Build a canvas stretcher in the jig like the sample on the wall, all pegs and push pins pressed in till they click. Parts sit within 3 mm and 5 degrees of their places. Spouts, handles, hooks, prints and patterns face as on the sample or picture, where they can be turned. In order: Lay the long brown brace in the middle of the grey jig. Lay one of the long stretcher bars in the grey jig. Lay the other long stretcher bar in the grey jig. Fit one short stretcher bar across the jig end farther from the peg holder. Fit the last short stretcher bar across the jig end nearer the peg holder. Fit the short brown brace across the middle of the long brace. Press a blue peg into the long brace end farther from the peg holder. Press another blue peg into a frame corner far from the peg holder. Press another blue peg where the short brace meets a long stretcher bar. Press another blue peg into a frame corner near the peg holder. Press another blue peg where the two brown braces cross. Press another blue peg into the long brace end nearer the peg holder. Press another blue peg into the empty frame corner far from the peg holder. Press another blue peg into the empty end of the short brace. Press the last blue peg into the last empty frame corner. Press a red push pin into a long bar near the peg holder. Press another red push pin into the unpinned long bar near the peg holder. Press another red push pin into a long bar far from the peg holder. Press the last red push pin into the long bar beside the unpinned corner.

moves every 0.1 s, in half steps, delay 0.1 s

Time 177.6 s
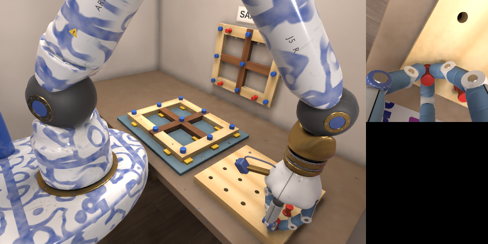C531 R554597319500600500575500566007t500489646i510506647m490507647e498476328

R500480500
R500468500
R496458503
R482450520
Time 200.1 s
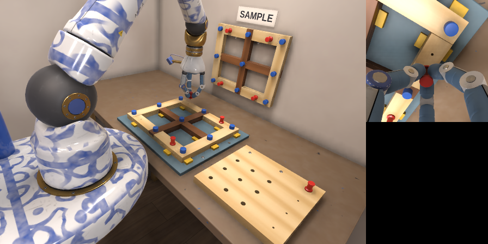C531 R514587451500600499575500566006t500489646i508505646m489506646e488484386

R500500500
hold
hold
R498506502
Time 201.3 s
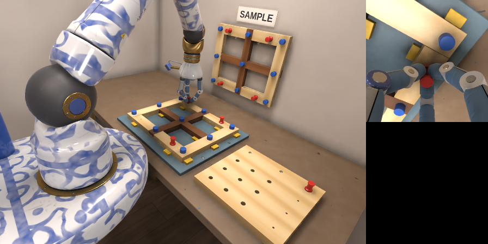C531 R513593453500600500575500566006t500489646i508505646m489506646e489487389

hold
R500512500
R500520500
R500524500
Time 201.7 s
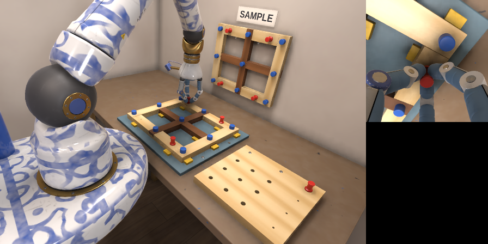C531 R513594453500600500575500566006t500490646i508505646m489506646e489487389

R500526498
Ri482489488m518490489
R500518500
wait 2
R500512500t500507497i491495495m509495495
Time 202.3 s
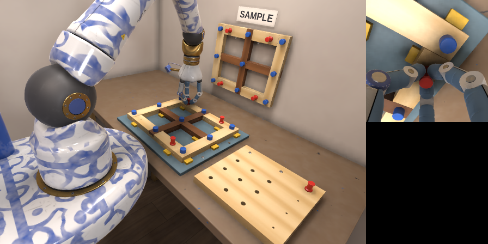C531 R513595453500600500575499566006t500489646i508505646m489506645e489487389

R500506500t500501500i499500500m501500500
R500502500t500499500i501500500m499500500
R500498500t500499500i501501500m499501500
R502496498t500498500i502501500m499501500
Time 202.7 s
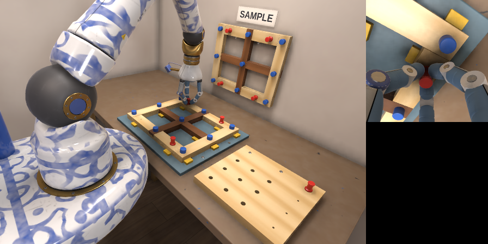C531 R513595453500600500575500566009t500487646i509506646m487507646e489487389

R502494498t500498500i502501500m498501500
Rt500491500i509505500m493504500
Rt500489500i511506500m491505500
Rt500491500m494504500
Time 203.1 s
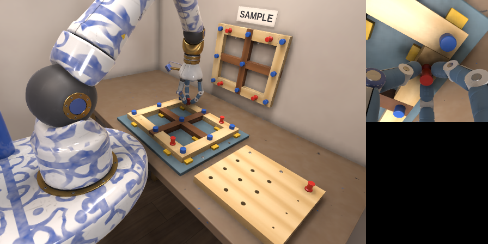C531 R513594453500600500575500566021t500481646i515509646m483510646e489487389

hold
R500494500t500498500
R506468491m499501500
R518444476i501501500
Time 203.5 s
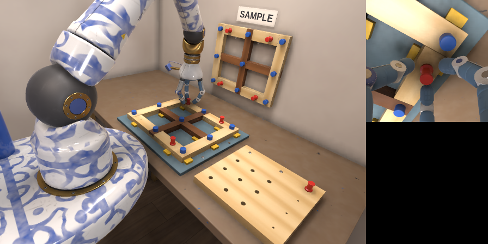C531 R513593452500600500575500566034t500474646i522512646m478513646e489487389

R538454445e508470449
R555480419
R567496407
R566500405
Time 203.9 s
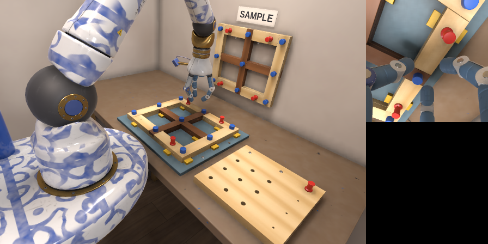C531 R522586440500600500575500566036t500474646i522513646m478513646e490481379

R564500405
R566500403
R566500403
R566500405
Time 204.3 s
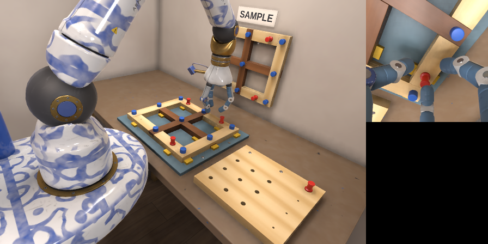C531 R535586420500600500575500566036t500474646i522513646m478513646e493477369

R565500407
R567500407
R566500405500500500500
R566500405
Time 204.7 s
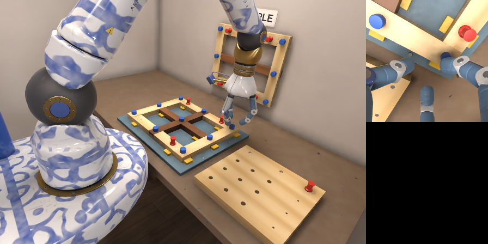C531 R549586400500600500575500566036t500474646i522513646m478513646e496477360

R566500405
R566500405
R566500405
R566500405e530518455
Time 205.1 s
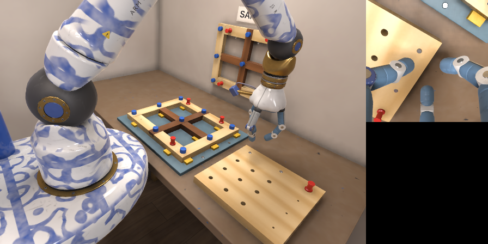C531 R563586380500600500575500566036t500474646i522513646m478513646e501478351

R567500407
R566500405
R566502405
R563506409
